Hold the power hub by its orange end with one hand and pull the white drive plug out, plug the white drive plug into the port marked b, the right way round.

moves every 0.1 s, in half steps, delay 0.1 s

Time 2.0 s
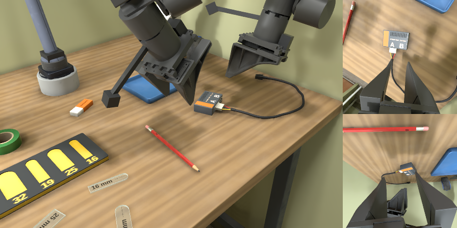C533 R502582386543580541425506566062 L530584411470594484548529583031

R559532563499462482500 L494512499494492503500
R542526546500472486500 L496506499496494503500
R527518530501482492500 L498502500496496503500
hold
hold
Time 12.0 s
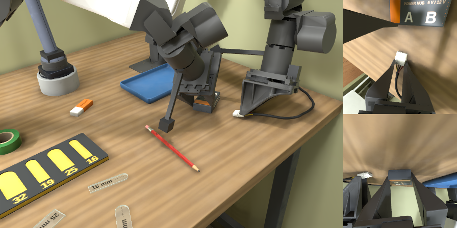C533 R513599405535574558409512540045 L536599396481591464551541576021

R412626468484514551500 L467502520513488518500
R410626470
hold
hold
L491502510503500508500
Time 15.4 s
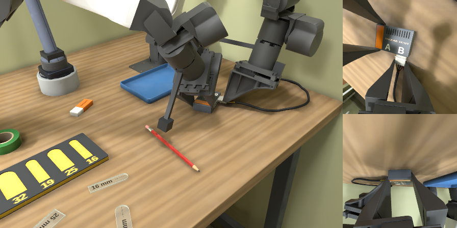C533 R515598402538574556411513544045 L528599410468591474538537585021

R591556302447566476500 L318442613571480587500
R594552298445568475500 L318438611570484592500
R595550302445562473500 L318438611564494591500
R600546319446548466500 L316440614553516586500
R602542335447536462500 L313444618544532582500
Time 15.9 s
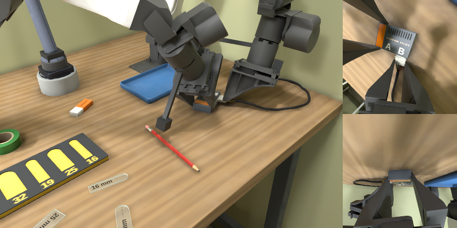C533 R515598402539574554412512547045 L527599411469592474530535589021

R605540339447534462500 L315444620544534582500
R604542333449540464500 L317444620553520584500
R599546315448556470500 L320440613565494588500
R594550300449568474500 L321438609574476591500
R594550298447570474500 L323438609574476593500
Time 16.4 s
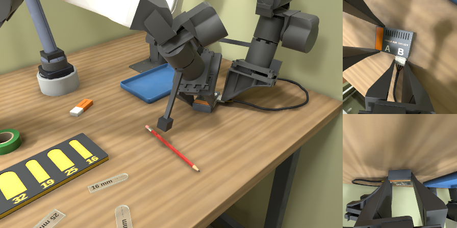C533 R515598402539574555412512545045 L526599412469592474536536586021

R595550302446562470500 L321438609566490590500
R597546318446548466500 L322440613555512586500
R602544335447534460500 L321442617546530582500
R603542337449534460500 L321442619546532582500
R602544331449540462500 L323442617554518582500
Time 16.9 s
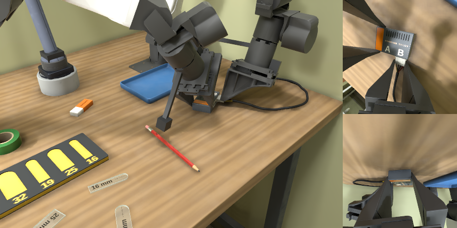C533 R515598402538574555411513544045 L526599412468591474539537584021

R597548314448554468500 L326440612565494586500
R592550298447566474500 L327436608574476591500
R591552294447568474500 L327436608574476591500
R594550300444560471500 L327436608565490588500
R597546318445546464500 L326440610553514584500
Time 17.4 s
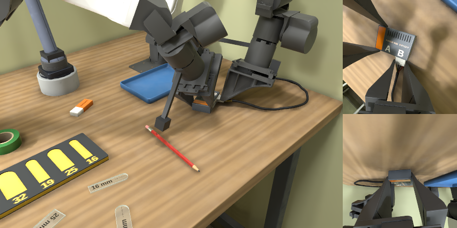C533 R515598402539574554413511547045 L525599412468591475530535589021

R600542333447534460500 L324442614544532580500
R602542335447532460500 L325442616546532580500
R602544333449538462500 L329440616552518581500
R600544321448548466500 L328440612561502583500
R591550317449556472500 L333440607564490583500
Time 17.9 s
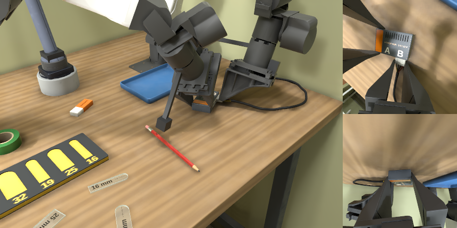C533 R514598402539574555411513545045 L525599412468591474538537584021

R557572353455544487500 L363454588552492568500
R515596396464528504500 L395470566533500549500
R470612430474518525500 L436482539517502530500
R430622459481508542500 L478492512506500511500
R409626477486502551500 L524496486492498491500
R393628489489498557500 L563496463481496473500
R391628490 L568496460481496471500
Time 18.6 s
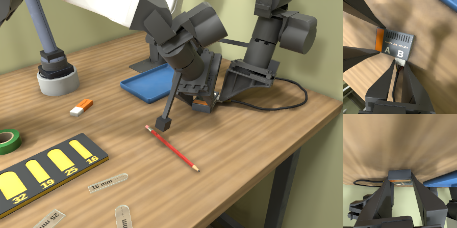C533 R513599404536574556411510544045 L527599411471592473535537586021

hold
L564496461
hold
R398624485488500553500 L559496464484496474500
R427598486489502542500 L534496482492498487500
R456568489491504530500 L506498501500500500510
R475538494495502517500 L501498504502500502509
R491514497497500507511
R494508499497500505500 L510500496
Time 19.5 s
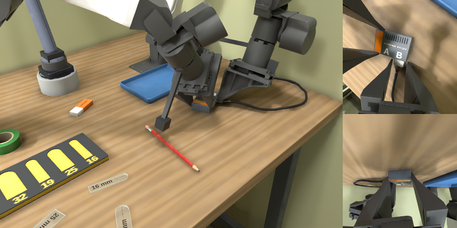C533 R513598404536574556411510544045 L526599412469591474535536587030

R494510499
hold
hold
L511490502
R499504496498500500500 L513476506
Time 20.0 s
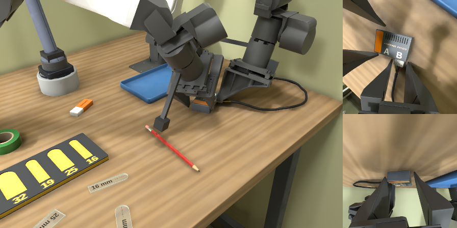C533 R513598404535575556411509544056 L526599412469591474535536587030

R498490488 L520458511498500498500
R495474481 L525442516
R488448464500500498500 L531434525
R486420450 L529434530
R485404448501500492500 L527442528
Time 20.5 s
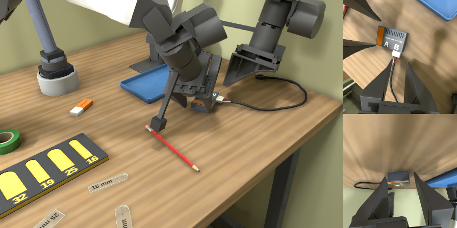C533 R511596400534576556411507544056 L530590416468591474534536587030

R485410456 L524450524
R491428469 L519462519
R495446481 L514470514
R498464490
R501472494
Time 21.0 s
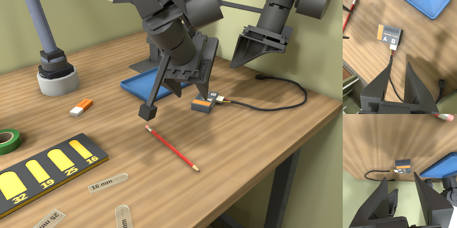C533 R507584391535576555411509544056 L534582421468591474534537587030

hold
hold
hold
hold
hold
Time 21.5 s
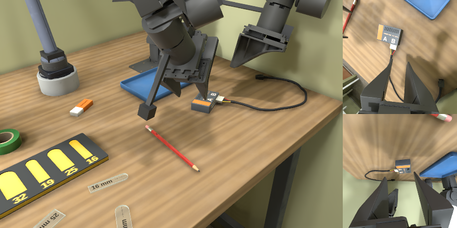C533 R507584391535576555411509544056 L534582421468591474534537587030

hold
hold
hold
hold
hold
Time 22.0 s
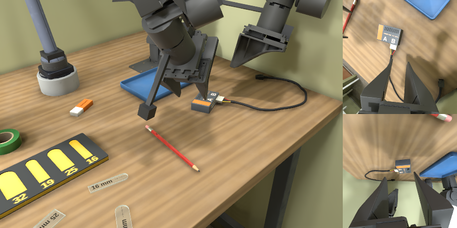C533 R507584391535576555411509544056 L534582421468591474534537587030

done
